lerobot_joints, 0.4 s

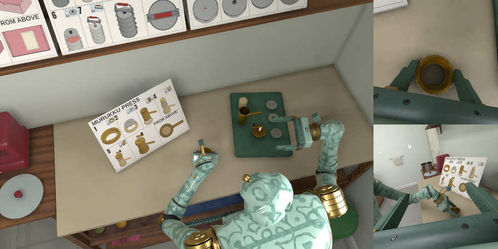R joints 37 29 22 138 -105 99 -41, 392 -183 334, 33 94 -7, 94 -33 2, 110. L joints 44 18 -46 114 53 -105 -116, 543 52 20, 57 -26 -78, -39 -92 1, 68. Torso joints 246. Base. Camera -80 314 1467, 48 -14 -86, -33 -94 -3
{"right_j1.pos": 37.5, "right_j2.pos": 28.8, "right_j3.pos": 22.2, "right_j4.pos": 138.0, "right_j5.pos": -105.2, "right_j6.pos": 98.7, "right_j7.pos": -41.3, "right_grip.pos": 100, "left_j1.pos": 44.4, "left_j2.pos": 18.4, "left_j3.pos": -45.7, "left_j4.pos": 113.9, "left_j5.pos": 52.6, "left_j6.pos": -104.6, "left_j7.pos": -115.6, "left_grip.pos": 62, "t1.pos": 246.0, "forward.pos": 0.0, "left.pos": 0.0, "turn_left.pos": 0.0}

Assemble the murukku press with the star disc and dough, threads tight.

{"right_j1.pos": 37.5, "right_j2.pos": 28.8, "right_j3.pos": 22.2, "right_j4.pos": 138.0, "right_j5.pos": -105.2, "right_j6.pos": 98.7, "right_j7.pos": -41.3, "right_grip.pos": 100, "left_j1.pos": 44.5, "left_j2.pos": 18.3, "left_j3.pos": -45.6, "left_j4.pos": 113.8, "left_j5.pos": 52.7, "left_j6.pos": -104.7, "left_j7.pos": -115.6, "left_grip.pos": 86, "t1.pos": 246.0, "forward.pos": 0.1, "left.pos": 0.0, "turn_left.pos": 0.0}
